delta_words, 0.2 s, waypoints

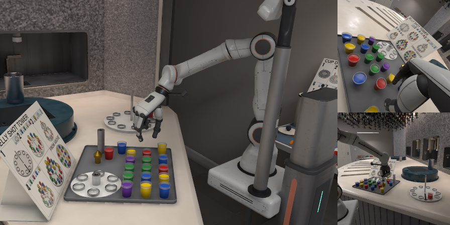R -54 616 1442, 1 100 1, -80 1 -60, 30, tips 21 31 176, 21 102 178, 9 62 105, -14 58 94, -30 56 85. Camera 719, 2 33 94, 100 -6 0

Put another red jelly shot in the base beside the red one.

R right 1 down 9 near 36 tipnear 1 ccw 4 open 1t500500500i500500500m500500500l500500500
